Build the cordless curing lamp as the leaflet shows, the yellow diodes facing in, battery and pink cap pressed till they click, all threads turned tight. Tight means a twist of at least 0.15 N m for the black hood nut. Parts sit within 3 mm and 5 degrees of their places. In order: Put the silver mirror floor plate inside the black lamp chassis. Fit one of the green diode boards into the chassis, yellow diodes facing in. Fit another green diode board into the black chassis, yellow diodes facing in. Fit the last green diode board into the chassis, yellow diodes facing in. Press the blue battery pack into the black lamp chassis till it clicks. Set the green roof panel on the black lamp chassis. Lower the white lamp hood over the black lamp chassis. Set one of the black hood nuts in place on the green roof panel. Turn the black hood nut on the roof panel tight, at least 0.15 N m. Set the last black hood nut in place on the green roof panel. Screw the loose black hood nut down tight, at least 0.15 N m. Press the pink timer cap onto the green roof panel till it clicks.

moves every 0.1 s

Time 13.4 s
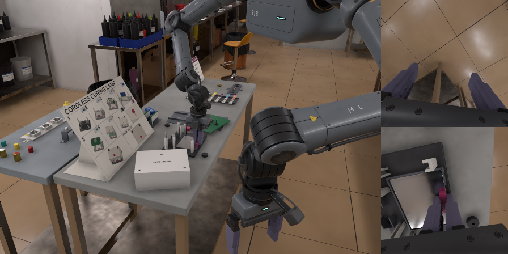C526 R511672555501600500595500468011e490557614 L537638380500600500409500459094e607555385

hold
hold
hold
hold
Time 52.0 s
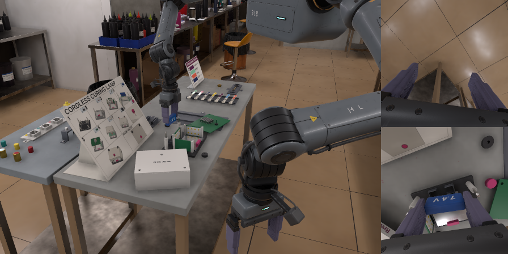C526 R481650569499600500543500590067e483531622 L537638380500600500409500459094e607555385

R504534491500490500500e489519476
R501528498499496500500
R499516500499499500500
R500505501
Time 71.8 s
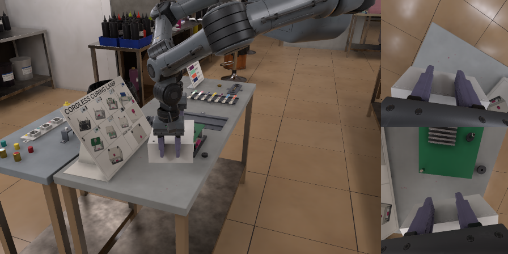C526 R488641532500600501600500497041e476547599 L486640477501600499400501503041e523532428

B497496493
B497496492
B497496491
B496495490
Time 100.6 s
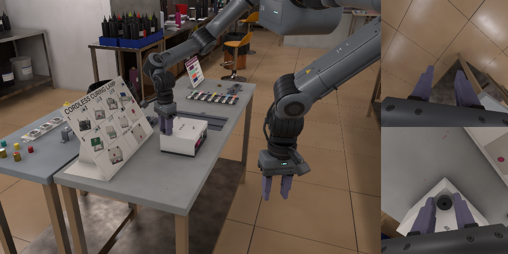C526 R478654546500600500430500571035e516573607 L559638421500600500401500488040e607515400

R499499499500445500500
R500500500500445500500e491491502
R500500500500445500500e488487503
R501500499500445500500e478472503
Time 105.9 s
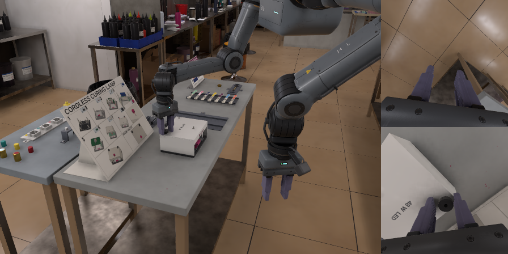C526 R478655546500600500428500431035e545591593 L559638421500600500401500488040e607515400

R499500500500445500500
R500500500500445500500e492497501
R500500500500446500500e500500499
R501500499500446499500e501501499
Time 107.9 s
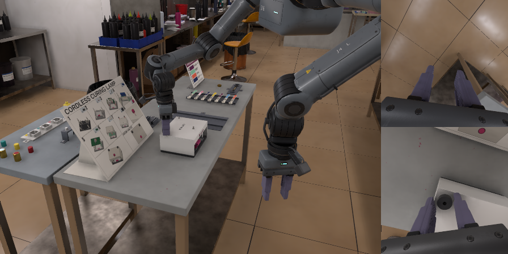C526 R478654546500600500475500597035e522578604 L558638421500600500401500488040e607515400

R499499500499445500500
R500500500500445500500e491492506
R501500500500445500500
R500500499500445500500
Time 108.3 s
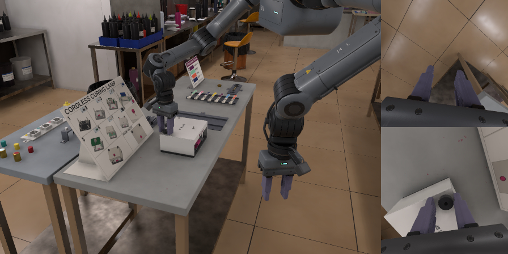C526 R478654546500600500411500546035e517574606 L559638421500600500401500488040e607515400

R499500500500445500500
R500499500500445500500e484483505
R500499499500446500500e475471505
R499499500500446499483e469459502
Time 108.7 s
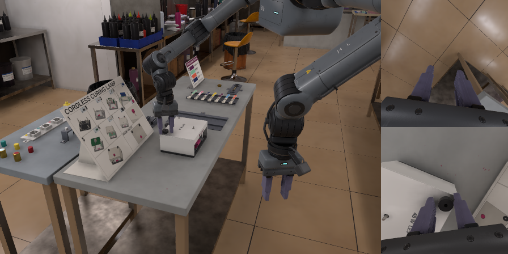C526 R478654545499600500407499464035e509565609 L559638421500600500401500488040e607515400

R500499500500445499500e470455496
R501500501500449500500e475458491
R501501502500469499500
R501501502500489499500
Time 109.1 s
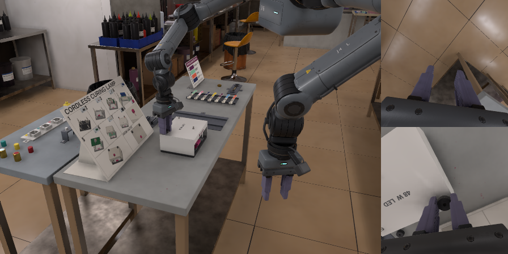C526 R477654546500600500443500418024e499549606 L558638421500600500401500488040e607515400

hold
hold
R501501501500501500493
R501501500500501500504
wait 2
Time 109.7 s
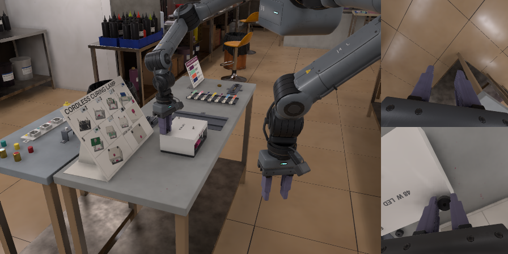C526 R477654546500600500443500418023e499549606 L558638421500600500401500488040e607515400

R501501500500524500500
R501501500500549500500
R501501501500558500500
R501501501500558500500
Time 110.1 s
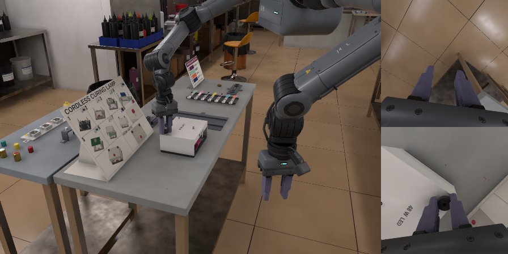C526 R477654546500600500407500463023e501554608 L558638421500600500401500488040e607515400

R501501501500558500500
R502501501500559500500
R502501501500559500500
R502501501500558500500
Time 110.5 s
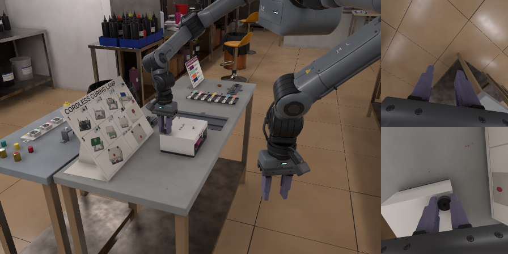C526 R477654546500600500412500548023e505560608 L558638421500600500401500488040e607515400

R502501501500558500500
R502501501500559500500
R503501501500559500500
R503501500500558500500
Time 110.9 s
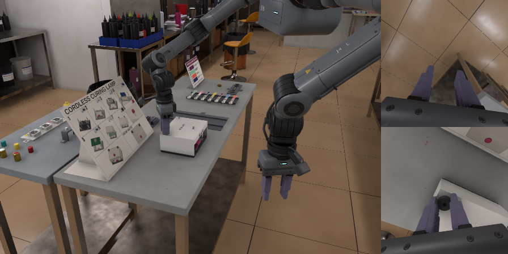C526 R477654546500600500482500598023e509565609 L558638421500600500401500488040e607515400

R503501500500558499500
R503501500499558499500
R503501500499558500500
R502501499500559500500
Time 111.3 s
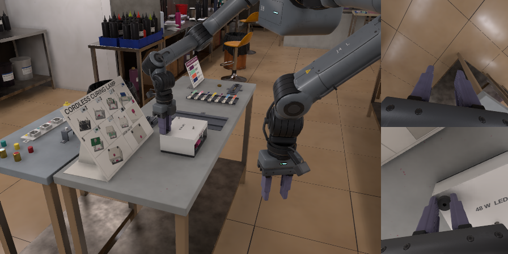C526 R477654546499600500564500577023e513570608 L558638421500600500401500488040e607515400

R502501499500559499500
R502501499499558499500
R502501499499558500500
R501501499499559500500
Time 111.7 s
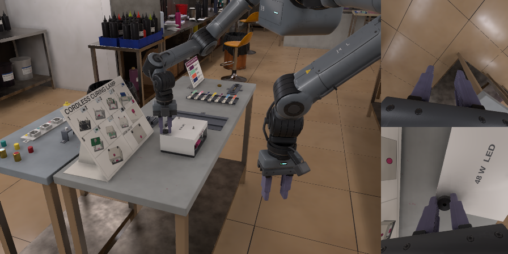C526 R477654546500600500600500500023e518575606 L558638421500600500401500488040e607515400

R501501499499559500500e516513493
R501501499499558500500
R501501499499558500500
R500501499500559500500
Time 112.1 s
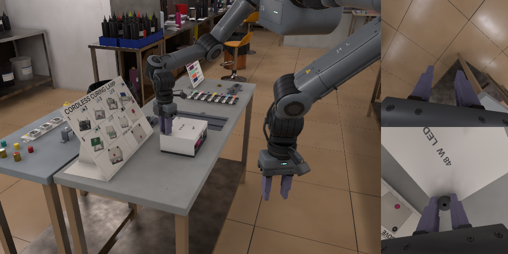C526 R478654546500600500564500423023e524580603 L558638421500600500401500488040e607515399

R500501499500559500500
R500501499499559500500e523515486
R499501498499559501500e538522480
R500501500500559500500e543521482
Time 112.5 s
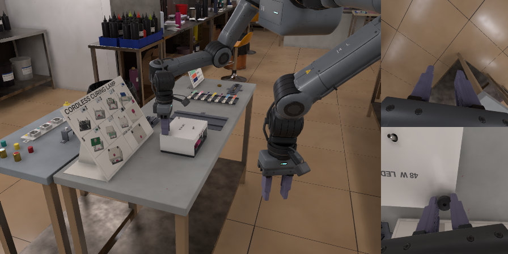C526 R477654546499600500482500402024e535587596 L559638421500600500401500488040e607516400

R501501500499560500500
R501501501499557500511
R501501501500541500500
R500501502500524500500
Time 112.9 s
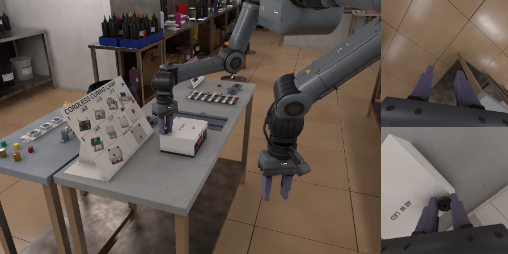C526 R478654545500600500419500441029e546591593 L559638420500600500401500488040e607515399

R500501502500511500500
hold
hold
hold
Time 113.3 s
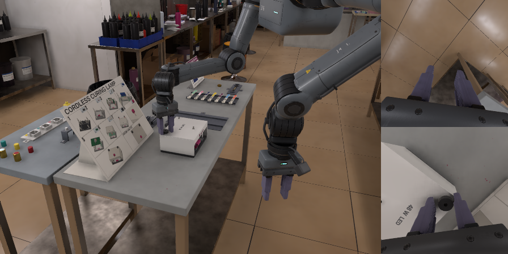C526 R478655546500600500414500450035e547592593 L558638421500600500401500488040e607515400

hold
hold
R500500500500481500500
R500500500500461500500e485495501
R499500500500454500500
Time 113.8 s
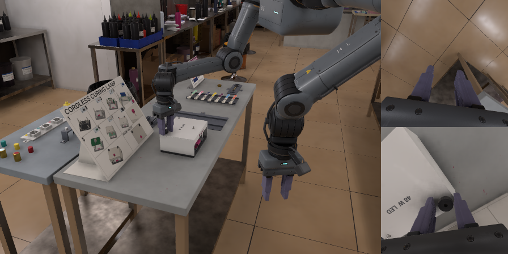C526 R478655546500600500432500427035e544591593 L559638421500600500401500488040e607515400

R499499500500454500483e486495501
R501500500500454500500e494497500
R501501500500457499500e500499499
R500500500500473499500
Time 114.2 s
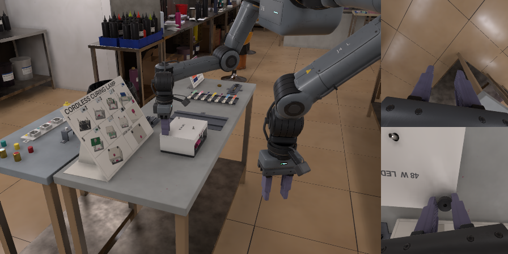C526 R478655546500600500499500400026e541589594 L558638421500600500401500488040e607515400

hold
hold
R500500500
R500500500500500501492
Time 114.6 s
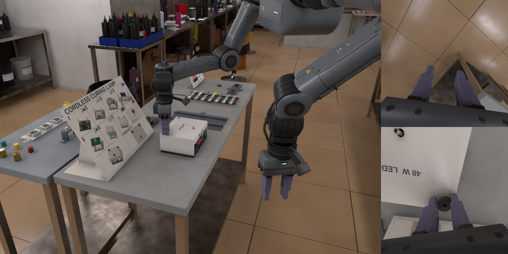C526 R478655546500600500502500400025e541589594 L559638421500600500401500488040e607515400

hold
hold
R500500500500503500500
R500500500500516500500
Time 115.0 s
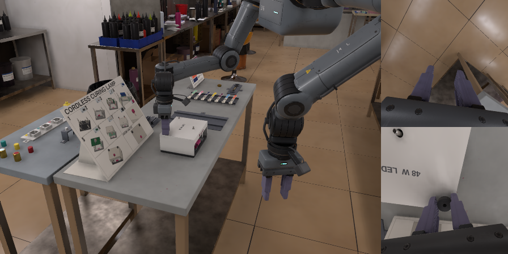C526 R478655546500600500498500400025e541589594 L558638421500600500401500488040e607515400

R500500500500527500500
R500500500500520500500
R500500500500508500500
hold
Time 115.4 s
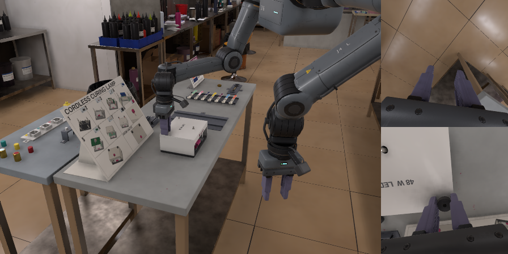C526 R478655546500600500474500403024e544590593 L559638421500600500401500488040e607515400

hold
R500500501500515500504
R500500501500528500500
R500500501500521500500
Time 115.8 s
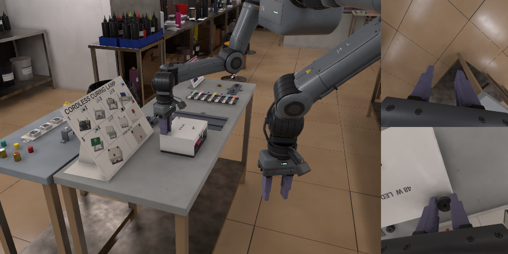C526 R478654545500600500452500412024e546591593 L559638421500600500401500488040e607515400

hold
hold
hold
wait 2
R500500501501517500500
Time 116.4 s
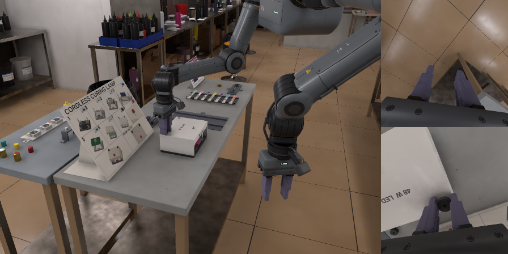C526 R478654545500600500447500415025e547591593 L558638421500600500401500488040e607515400

R500500501501530500500
R500500501500522500500
R500500501500508500490
R500500502500502500490
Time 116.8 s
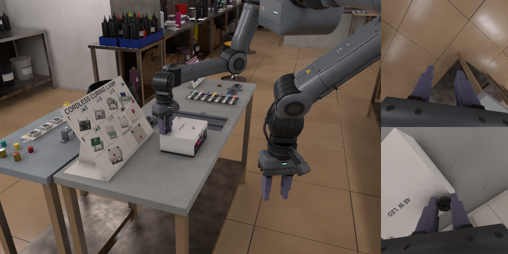C526 R477654545500600500427500431025e549592593 L559638421500600500401500488040e607515400

hold
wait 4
R501500501501500500514
hold
hold
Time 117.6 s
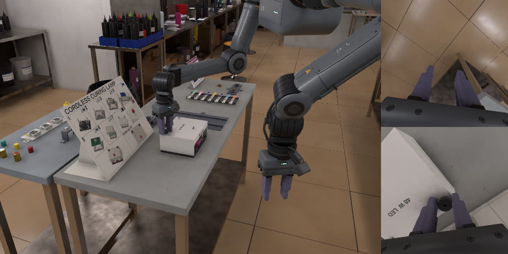C526 R478655546500600500427500432037e549592593 L558638421500600500401500488040e607515400

hold
hold
hold
R500496500500493500500
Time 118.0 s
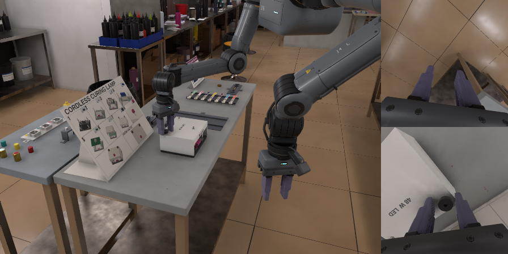C526 R478654546500600500428500431039e549592593 L558638421500600500401500488040e607515400

R500489500500480500500
R499488500500478500500
R499494499500488500500e504501497
Re509503501
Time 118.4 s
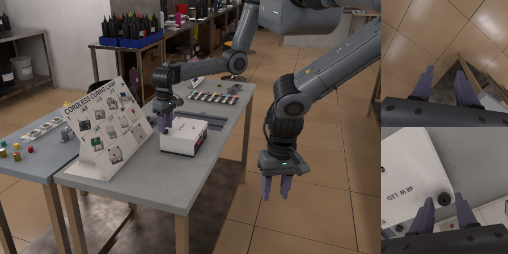C526 R477651546500600500446500416039e550592591 L558638421500600500401500488040e607515400

hold
Re508503503
hold
Re507503503
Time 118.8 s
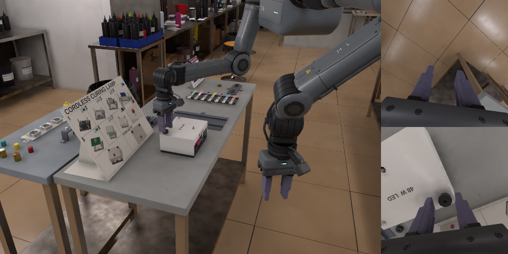C526 R478651546500600500446500416039e553593592 L559638421500600500401500488040e607515400

hold
hold
hold
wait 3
R500497502500498500505
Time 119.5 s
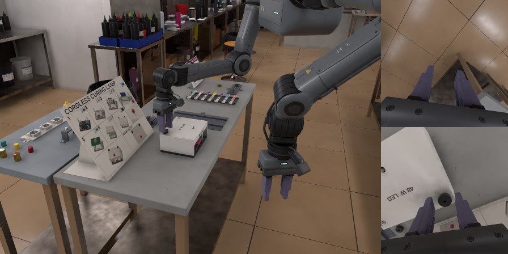C526 R478651546500600500446500416039e554594592 L558638421500600500401500488040e607515400

R500489506500489500500e503501506
R499483513500477500500e505502510
R500484531499462500500e510504515
R499492548500455500500e515506515
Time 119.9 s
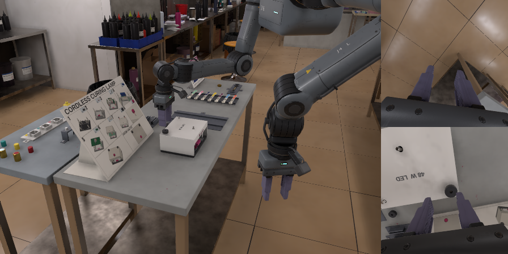C526 R477646550500600500467500406044e557595596 L558638420500600500401500488040e607515400

R497499556501453500500e517505512
R496500557500453500500
R496500556500453500500
R497501556501453500500
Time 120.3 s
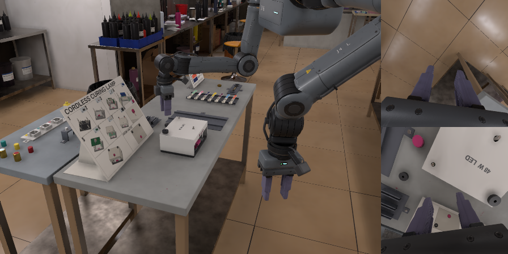C526 R476645577500600499545500411044e563597599 L558638421500600500401500488040e607515400

R497505553501453500500
R497509547500453500500
R497517538500453500500
R498525531500453500500
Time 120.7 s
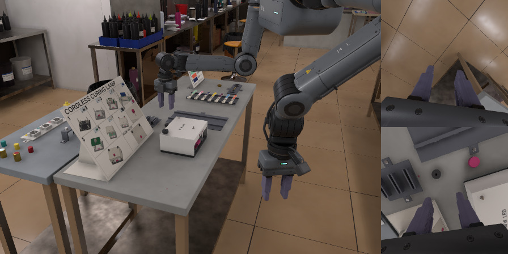C526 R475648596500600499589500454044e563596600 L558638421500600500401500488040e607515400

R499532522500455500500
R499535514500461501500
R499532506500477501500
R500526503500492500500
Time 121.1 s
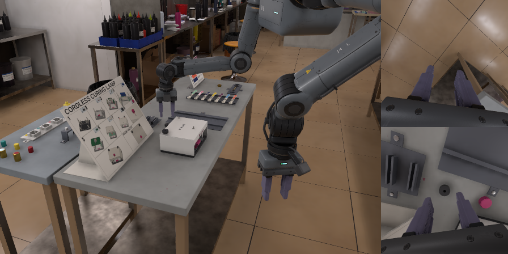C526 R475664605500600500599500516044e559596611 L558638421500600500401500488040e607515400

R500514500
R500504499
hold
hold
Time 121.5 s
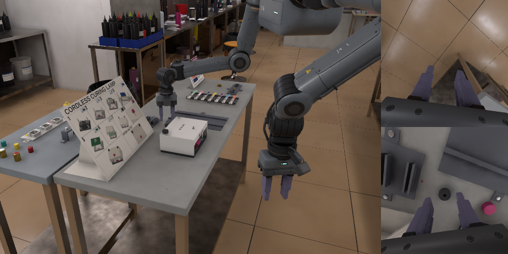C526 R475667605500600499598500518044e558595614 L558638421500600500401500488040e607515400

R500508501501500500500
R500516501
R500517501
R500515500500500500474
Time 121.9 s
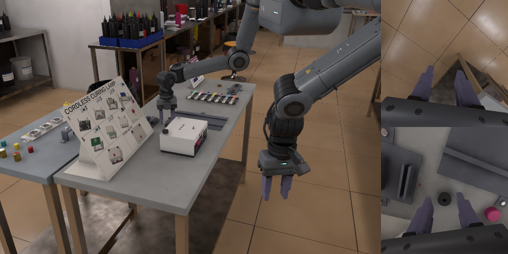C526 R475673606500600500598500518044e557595617 L558638421500600500401500488040e607515400

R500510499
R500505500
R500502500
hold
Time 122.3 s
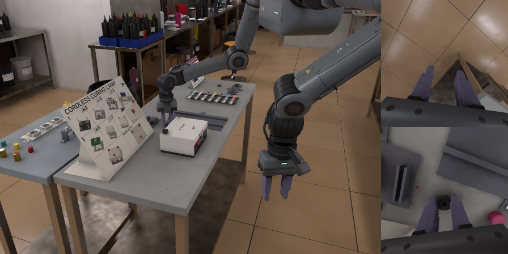C526 R475676605500600500598500518024e556594618 L559638421500600500401500488040e607515400

hold
R500501500500500500493
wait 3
Re494497509
Re489494516
Re488493517
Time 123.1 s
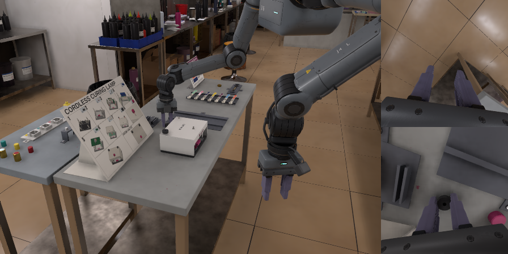C526 R474676605500600501598500518024e554593621 L558638421500600500401500488040e607515400

Re487493516
Re487492517
Re486490517
Re486489517
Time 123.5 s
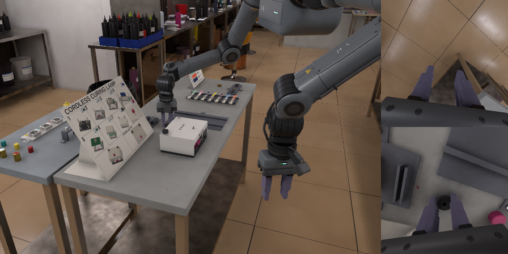C526 R474676605500600501598500518024e548590629 L558638421500600500401500488040e607515400

Re486489517
Re485488516
Re481484520
Re483485516
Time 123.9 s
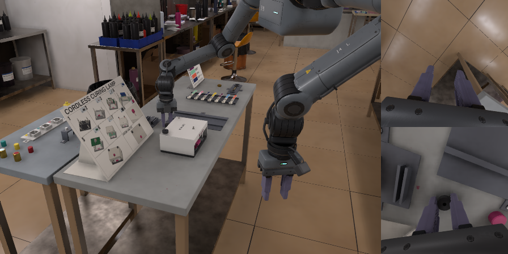C526 R474676605500600501598500518024e542584635 L558638421500600500401500488040e607515400

Re485486513
Re485486512
Re485486511
Re485485509
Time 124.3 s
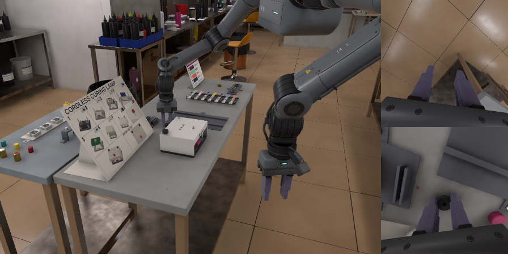C526 R474676605500600500598500518024e535578641 L558638421500600500401500488040e607516400

Re485485508
Re486485507
Re486485506
Re485484505
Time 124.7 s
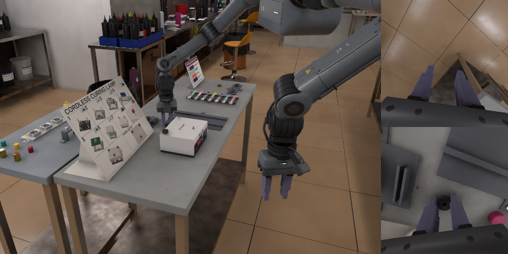C526 R475676605500600500598500518024e528572644 L558638421500600500401500488040e607515400

R500496499500499500500e487485505
R501485498500495500500e493487509
R501476498500486500500
R501478498500469500500
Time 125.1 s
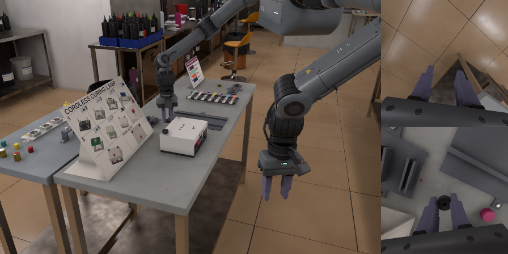C526 R475669605500600501594500534024e524566648 L559638421500600500401500488040e607516400

R502482496500457500500
R503484495500452500500
R504485494500452500500
R504486494500452500500
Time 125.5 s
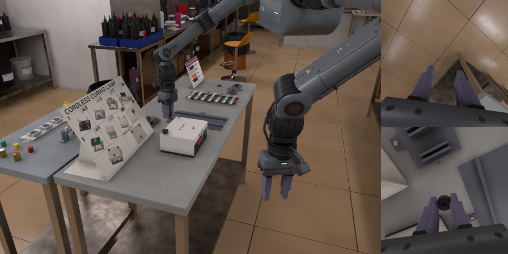C526 R476663603499600500556500583024e521559651 L558638421500600500401500488040e607516400

R505486492500451500500
R506486491500451499500
R507487490500452499500
R507488489500452500500
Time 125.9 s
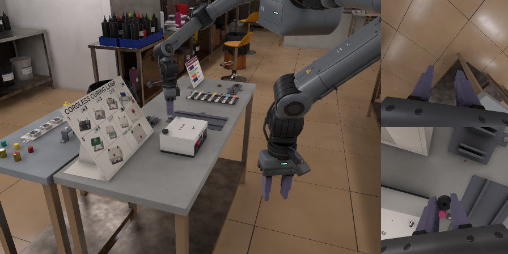C526 R479656598500600500475500597024e518554652 L558638421500600500401500488040e607516400

R508489488500452500500
R509489488500452500500
R509489487500451500500e489485497
R508489488500451499500e487483496
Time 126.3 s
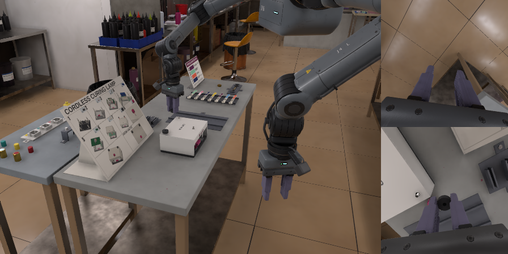C526 R483651593500600500416500554024e514549652 L559638421500600500401500488040e607515400

R507489488500452499500
R509489487500452500500
R509489487500451500500
R509489487500451500500
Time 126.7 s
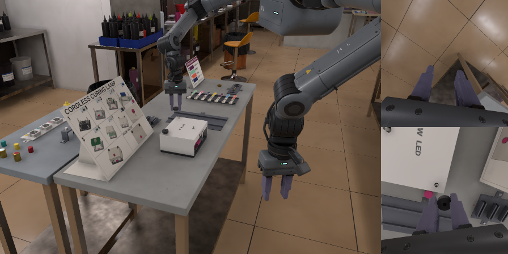C526 R486647588500600500400500493024e510544649 L559638421500600500401500488040e607516400

R508489488500452500500
R508490489500454499500
R507494491500459499500
R504500494500468500500
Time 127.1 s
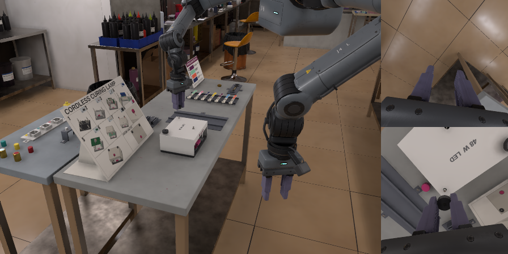C526 R490643583500600500432500426024e507540647 L558638421500600500401500488040e607516400

R501504497500480500500
R500503499500491500500
hold
hold
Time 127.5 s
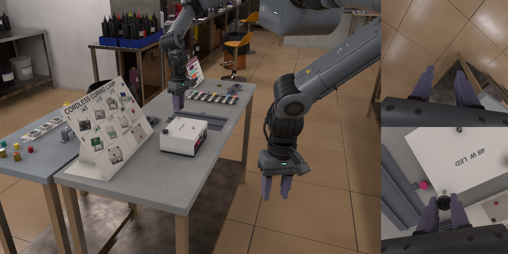C526 R490644582500600500442500418024e506540645 L558638421500600500401500488040e607516400

R501508501500500500500
R501516501
R501517500
R500515500
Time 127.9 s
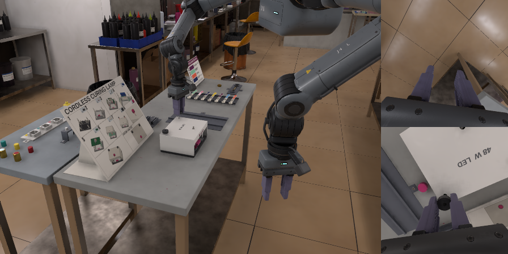C526 R490650582500600500443500418024e506543644 L559638421500600500401500488040e607516400

R500511500
R500507501e499500498
R500504500e498498498
R499503500e498498498
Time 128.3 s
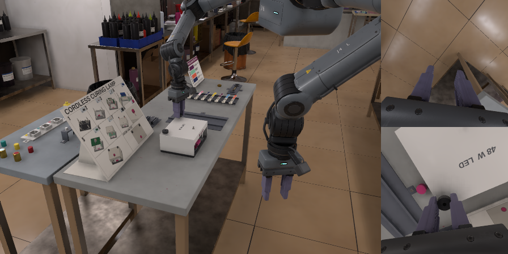C526 R490653583500600500442500418024e506544643 L558638421500600500401500488040e607515400

R500504500e499499498
R500503500
hold
R500501500
